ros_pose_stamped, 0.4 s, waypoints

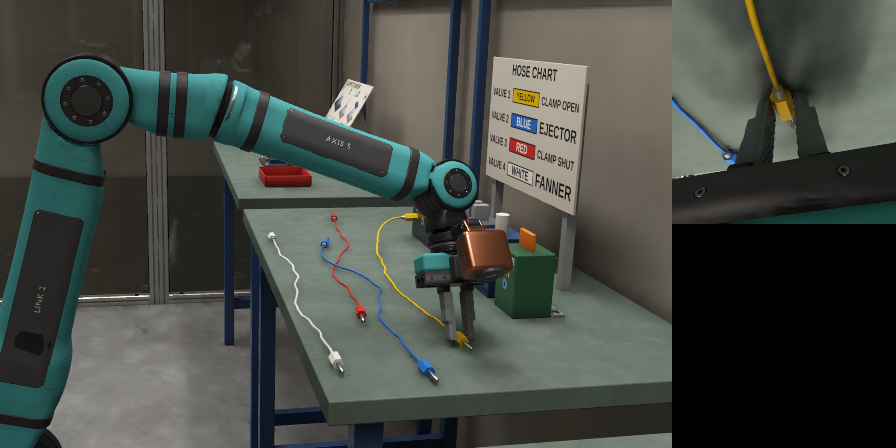R 729 127 17, 15 -39 -91, 93 37 -1, 18. Camera 681 -1098 463, -12 97 -23, 99 12 3
pose: {position: {x: 0.7288, y: 0.1269, z: 0.0167}, orientation: {x: 0.547, y: 0.809, z: -0.123, w: 0.177}}
gripper: {position: 0.0179}

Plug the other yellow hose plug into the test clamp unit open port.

pose: {position: {x: 0.7286, y: 0.1304, z: 0.0308}, orientation: {x: 0.515, y: 0.830, z: -0.117, w: 0.182}}
gripper: {position: 0.0000}
